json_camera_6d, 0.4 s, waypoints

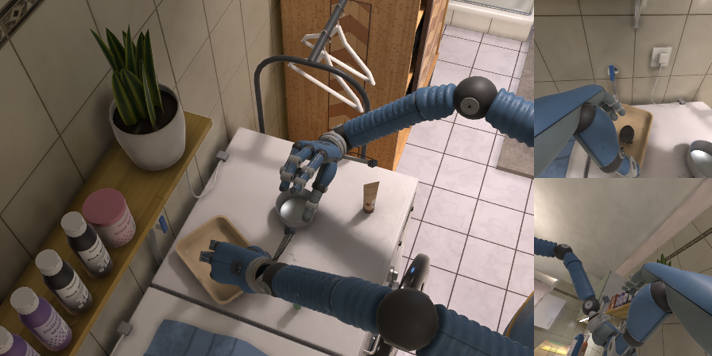R 86 58 1657, -43 85 -32, -29 -46 -84, 152, tips 27 -14 197, 42 164 200, 11 164 200, -18 65 107. L -66 219 1782, 14 10 98, 98 14 -16, 120, tips 26 -2 198, 42 -148 200, 11 -148 200, -19 -65 106. Camera 1728, -7 -57 -82
{"right": {"position": [0.086, 0.058, 1.657], "rotation": [0.856, 0.269, -0.442, -0.288, -0.462, -0.839], "gripper": 0.152, "thumb": [0.027, -0.014, 0.197], "index": [0.042, 0.164, 0.200], "middle": [0.011, 0.164, 0.200], "ring": [-0.018, 0.065, 0.107]}, "left": {"position": [-0.066, 0.219, 1.782], "rotation": [0.156, -0.985, 0.074, 0.977, 0.143, -0.156], "gripper": 0.120, "thumb": [0.026, -0.002, 0.198], "index": [0.042, -0.148, 0.200], "middle": [0.011, -0.148, 0.200], "ring": [-0.019, -0.065, 0.106]}}

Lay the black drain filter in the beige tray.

{"right": {"position": [0.085, 0.058, 1.659], "rotation": [0.853, 0.275, -0.444, -0.293, -0.453, -0.842], "gripper": 0.152, "thumb": [0.026, -0.014, 0.198], "index": [0.042, 0.164, 0.200], "middle": [0.011, 0.164, 0.200], "ring": [-0.018, 0.065, 0.106]}, "left": {"position": [-0.047, 0.218, 1.763], "rotation": [0.155, -0.985, 0.077, 0.974, 0.139, -0.181], "gripper": 0.154, "thumb": [0.027, 0.016, 0.197], "index": [0.042, -0.162, 0.200], "middle": [0.011, -0.168, 0.200], "ring": [-0.019, -0.065, 0.106]}}
